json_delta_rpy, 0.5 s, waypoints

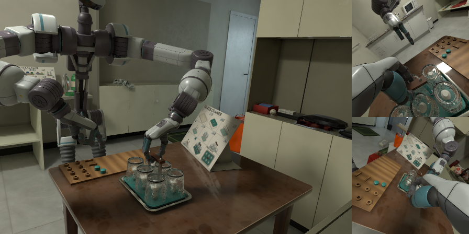R 567 -132 194, 0 -1 -100, -1 100 -1, 0, tips 44 96 117, 40 136 150, 7 50 80. L 636 140 153, -1 0 -100, -4 100 0, 19, tips 21 -39 153, 34 -78 154, 9 -78 155. Base. Camera 1494 -330 572, -81 53 -24, 53 85 7

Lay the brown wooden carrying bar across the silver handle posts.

{"right": {"position": {"x": -0.1, "y": 0.0, "z": 0.0}, "thumb": {"thumb_x": 0.1, "thumb_y": -0.3, "thumb_z": 0.2}, "index": {"index_x": -0.1, "index_y": 0.0, "index_z": 0.0}, "middle": {"middle_x": 0.0, "middle_y": 0.0, "middle_z": -0.1}}, "left": {"position": {"x": 0.0, "y": 0.0, "z": 0.6}, "grip": 0.20, "thumb": {"thumb_x": -0.2, "thumb_y": 2.6, "thumb_z": 0.2}, "index": {"index_x": 0.1, "index_y": -3.5, "index_z": 0.2}, "middle": {"middle_x": 0.3, "middle_y": -3.4, "middle_z": 0.3}}, "base": {"forward": -0.1, "left": 0.0, "turn_left": 0.0}}
